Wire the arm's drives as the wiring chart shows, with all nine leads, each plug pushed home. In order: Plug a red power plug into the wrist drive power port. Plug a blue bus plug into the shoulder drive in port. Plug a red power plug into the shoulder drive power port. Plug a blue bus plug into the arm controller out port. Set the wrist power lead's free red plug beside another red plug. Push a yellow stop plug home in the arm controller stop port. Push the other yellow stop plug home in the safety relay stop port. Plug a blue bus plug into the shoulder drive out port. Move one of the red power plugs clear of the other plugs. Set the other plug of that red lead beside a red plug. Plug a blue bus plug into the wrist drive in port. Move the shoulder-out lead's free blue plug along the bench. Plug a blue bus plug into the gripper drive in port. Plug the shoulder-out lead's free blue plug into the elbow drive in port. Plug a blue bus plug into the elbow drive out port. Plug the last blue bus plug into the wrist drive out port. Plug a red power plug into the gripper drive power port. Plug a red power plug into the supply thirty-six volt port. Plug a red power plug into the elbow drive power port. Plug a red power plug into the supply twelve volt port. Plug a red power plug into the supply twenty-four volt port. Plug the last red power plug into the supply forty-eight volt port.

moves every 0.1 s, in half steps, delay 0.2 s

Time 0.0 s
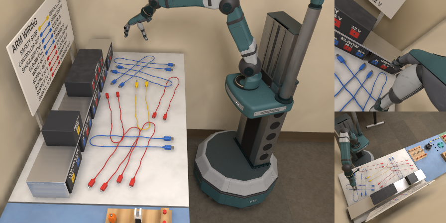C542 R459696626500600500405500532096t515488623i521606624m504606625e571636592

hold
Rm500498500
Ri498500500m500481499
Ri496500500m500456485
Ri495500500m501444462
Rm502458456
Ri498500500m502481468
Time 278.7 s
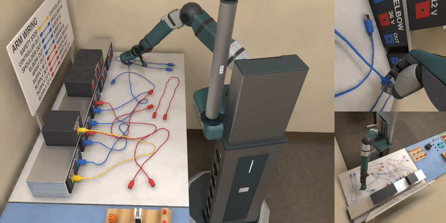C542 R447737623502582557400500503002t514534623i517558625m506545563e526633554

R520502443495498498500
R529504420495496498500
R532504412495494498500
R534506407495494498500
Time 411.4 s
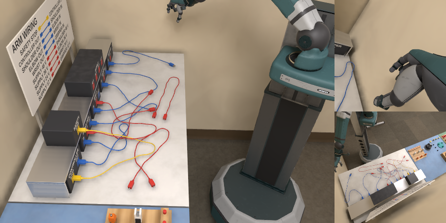C542 R510673646479595523439469573046t515505624i515588625m506543574e589584558

hold
hold
hold
R500506500
R500514500e500514500
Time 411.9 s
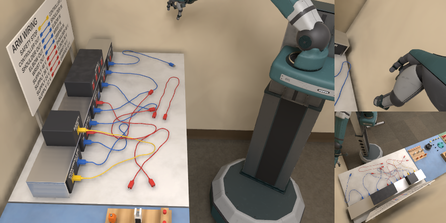C542 R510672649480595524439469573046t515505624i515588625m506543574e589586560

R500524500e500526500
R500532500e501534498
R500540500e500540500
R501550498e499546502
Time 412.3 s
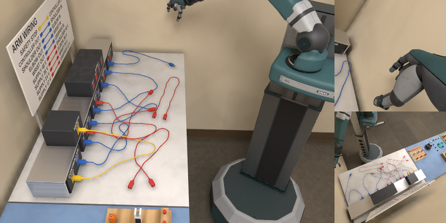C542 R510675649480595524439469573046t515505624i515588625m506543574e589589560

R500554500e499548502
R500548500e499546502
R500542500e500542500
R500540500e500540500
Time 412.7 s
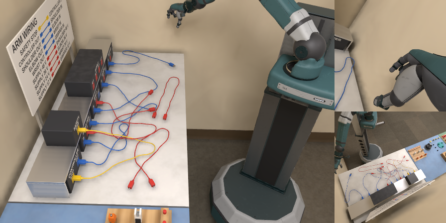C542 R510685649480595524439469573046t515505624i515588625m506543574e589598560

R500538500e500540500
R500540500e500540500
R501540498e500540500
R500538500e500540500
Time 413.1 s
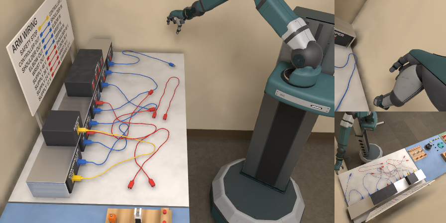C542 R510694649480595524439469573046t515505624i515588625m506543574e589607560

R500540500e500542500
R500540500e500542500
R500542500e500542500
R500540500e500540500
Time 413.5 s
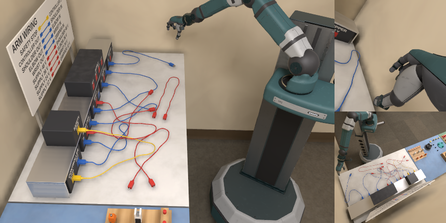C542 R510703649480595524439469573046t515505624i515588625m506543574e589616560

R500542500e500540500
R500538500e500538500
R500538500e500538500
R501536498e501538498
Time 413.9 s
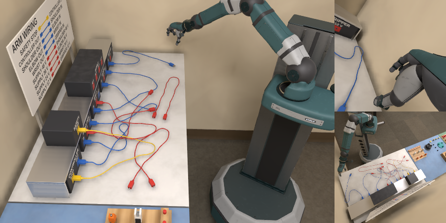C542 R510712649480595524439469573046t515505624i515588625m506543574e589624560

R501542498e501542498
R500544500e500544500
R500544500e499544502
R500540500e500542500
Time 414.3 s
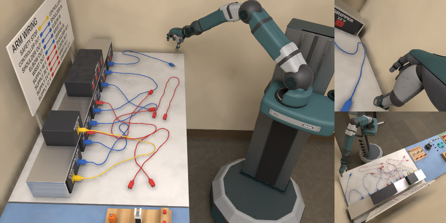C542 R510720649480595524439469573046t515505624i515588625m506543574e589633560

R500536500e501540498
R500530500e504538497
R500522500e502528496
R500512500
